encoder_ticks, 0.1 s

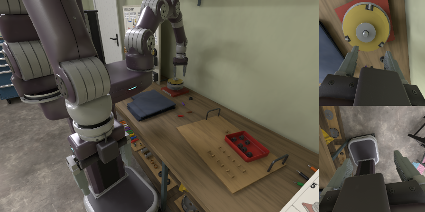R joints -3 15 26 114 0 25 3, 375 -170 236, 0 0 -100, 0 -100 0, 94. L joints 107 45 27 69 0 39 34, -75 642 152, 0 0 -100, 64 77 0, 58. Torso joints 796. Base. Camera 627 -252 555, -61 60 -51, 70 72 1
2012,2214,2349,3345,2048,2333,2084,94,3261,2565,2354,2833,2049,2487,2430,58,796,0,0,2048

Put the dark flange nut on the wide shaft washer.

2012,2214,2349,3345,2049,2333,2083,94,3205,2536,2373,2868,2048,2466,2595,58,796,0,0,2048
